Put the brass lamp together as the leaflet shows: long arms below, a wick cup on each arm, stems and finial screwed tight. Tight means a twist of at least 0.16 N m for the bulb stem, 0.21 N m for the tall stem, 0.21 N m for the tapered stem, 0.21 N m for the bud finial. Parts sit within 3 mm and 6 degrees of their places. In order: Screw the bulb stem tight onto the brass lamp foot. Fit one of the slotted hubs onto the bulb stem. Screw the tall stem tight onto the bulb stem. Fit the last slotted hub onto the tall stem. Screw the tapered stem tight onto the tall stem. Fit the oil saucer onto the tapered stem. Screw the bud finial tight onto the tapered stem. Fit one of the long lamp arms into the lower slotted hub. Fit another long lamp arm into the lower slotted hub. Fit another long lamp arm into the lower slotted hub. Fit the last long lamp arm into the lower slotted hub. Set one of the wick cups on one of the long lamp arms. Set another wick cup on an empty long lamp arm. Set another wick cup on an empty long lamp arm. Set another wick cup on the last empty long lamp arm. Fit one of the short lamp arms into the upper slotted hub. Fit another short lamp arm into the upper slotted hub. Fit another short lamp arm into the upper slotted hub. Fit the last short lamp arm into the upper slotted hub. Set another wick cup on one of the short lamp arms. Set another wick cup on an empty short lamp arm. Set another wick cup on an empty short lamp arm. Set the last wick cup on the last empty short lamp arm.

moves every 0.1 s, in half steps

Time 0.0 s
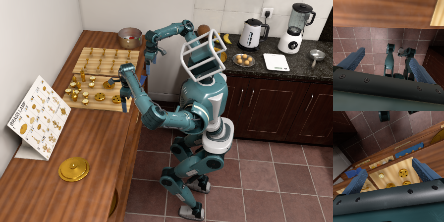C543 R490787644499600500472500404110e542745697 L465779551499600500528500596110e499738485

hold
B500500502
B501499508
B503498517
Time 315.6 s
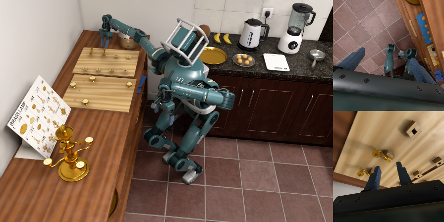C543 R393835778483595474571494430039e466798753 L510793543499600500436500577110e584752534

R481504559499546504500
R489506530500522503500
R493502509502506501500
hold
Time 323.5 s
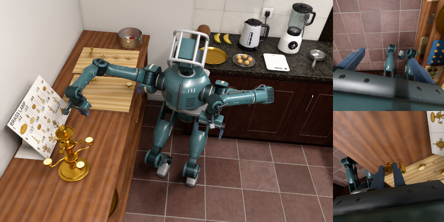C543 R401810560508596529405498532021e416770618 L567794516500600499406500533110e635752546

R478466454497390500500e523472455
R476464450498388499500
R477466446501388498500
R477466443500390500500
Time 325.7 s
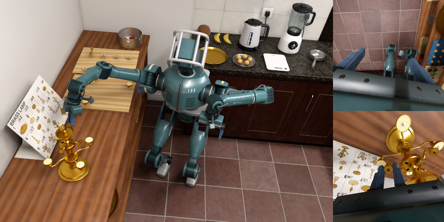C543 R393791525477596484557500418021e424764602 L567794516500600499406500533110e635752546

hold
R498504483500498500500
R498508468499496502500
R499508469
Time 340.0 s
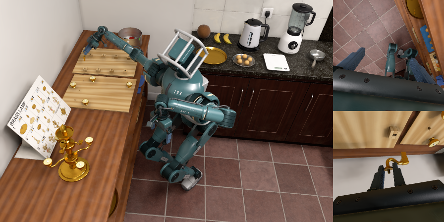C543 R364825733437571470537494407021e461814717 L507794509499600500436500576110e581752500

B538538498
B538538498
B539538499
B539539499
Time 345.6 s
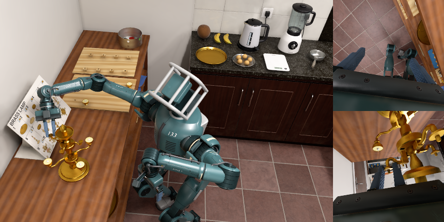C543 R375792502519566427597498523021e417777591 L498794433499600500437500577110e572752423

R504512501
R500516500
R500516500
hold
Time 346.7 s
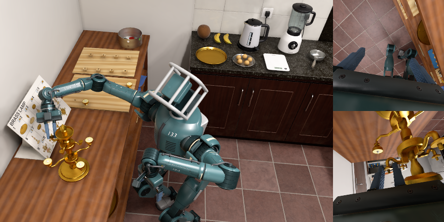C543 R375795502519565427597498523021e417779593 L498794433499600500437500577110e572752423

hold
R502500501
R502502501500498500500
R502510501
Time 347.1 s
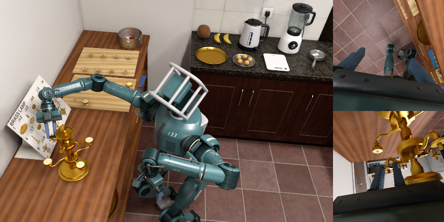C543 R375795502519565426597498523021e417779593 L498794433499600500437500577110e572752423

R502520501
R502518501
R502508501500500500514
hold
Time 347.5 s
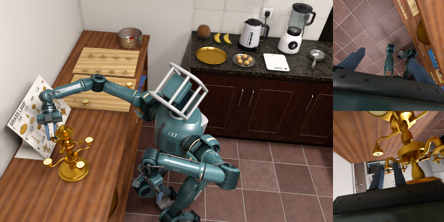C543 R375798502519565426597498523028e417780594 L498794433499600500437500577110e572752423

hold
hold
R500498500
R500480500
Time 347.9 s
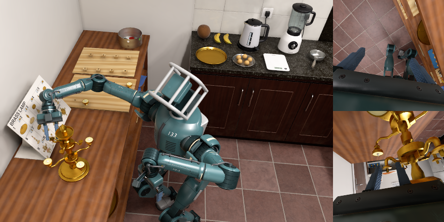C543 R375797502519565426597498523035e417780594 L498794433499600500437500577110e572752423

R498464506
R495476532503502500500
R487500564503504500500
R480526599502508501500
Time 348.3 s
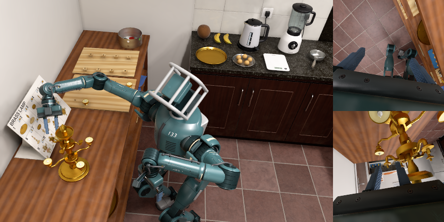C543 R373794512517566427598498521035e418779597 L498794433499600500437500577110e572752423

R475542618502512501500e528524584
R474548625503514500500e532530582
R476546627503514500500e534534573
R474548628504518501500
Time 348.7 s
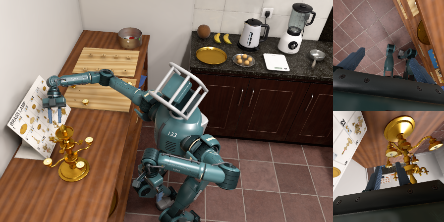C543 R368804539509567426599498510035e425786614 L498794433499600500437500577110e572752423

R472546628504520501500
R472544628506522499500
R472542631506526499500
R472538631506528499500
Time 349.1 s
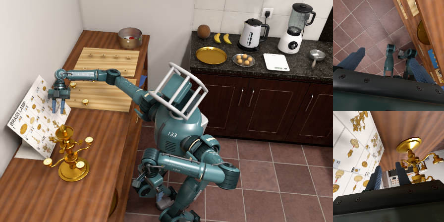C543 R362814567496569428600498492035e433794627 L498794433499600500437500577110e572752423

R472536631506532499523
R472532634507536501500
R474528638508540499500
R474522638507546498500
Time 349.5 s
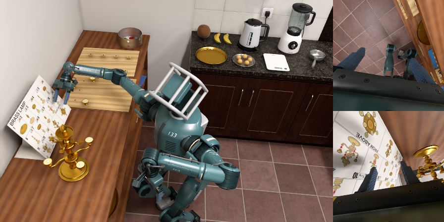C543 R356820597477573435593498464058e441799634 L498794433499600500437500577110e572752423

R474520641508552496500
R476516642508556496500
R479512642508560496500e518518512
R482512644509566495500
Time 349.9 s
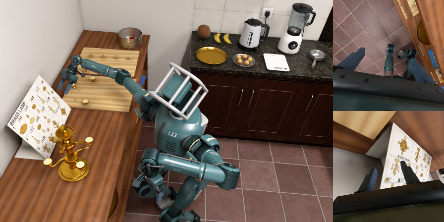C543 R352824627456577454570498429058e447803638 L498794433499600500437500577110e572752423

R487512648508570493500
R491518649509572492500
R495526644507574491500
R497540636505570491500
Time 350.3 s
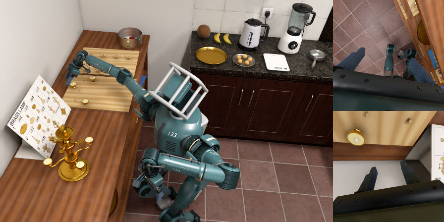C543 R351829659445582485524499403058e449803639 L498794433499600500437500577110e572752423

R498552618503560493500
R498554583504542495500
R496548543503524500500
R498528516
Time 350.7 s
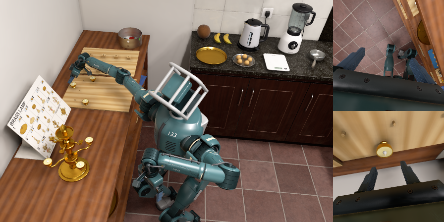C543 R351840674445584501498500400058e447801638 L498794433499600500437500577110e572752423

R499510504
R498500499501500498500
hold
hold
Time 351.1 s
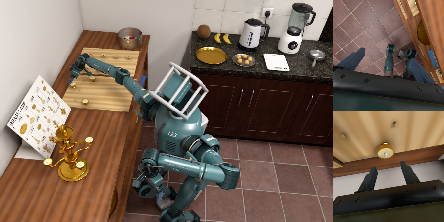C543 R351840674446584502497500400058e446801638 L498794433499600500437500577110e572752423

R507526501e511516506
R511550499e520524511
R509556502
R503546500499500502460
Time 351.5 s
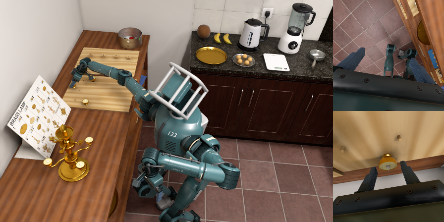C543 R352849674446584502497500400057e449805639 L498794433499600500437500577110e572752423

R501526498499500502460
R501510498500500500460
R500502500500500500460
R502502501498500499490
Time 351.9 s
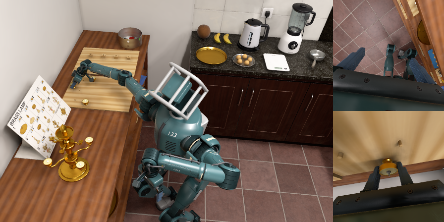C543 R352852674445584501497500400040e450805640 L498794433499600500437500577110e572752423

R502502501498500499490
R500502500501500498490
hold
hold
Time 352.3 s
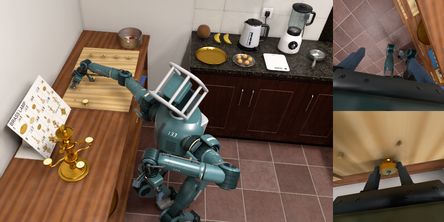C543 R352852674446584502497500400040e449805640 L498794433499600500437500577110e572752423

R501476493500496500500
R500450477500490500500
R502434437500474500500
R503430400500458500500
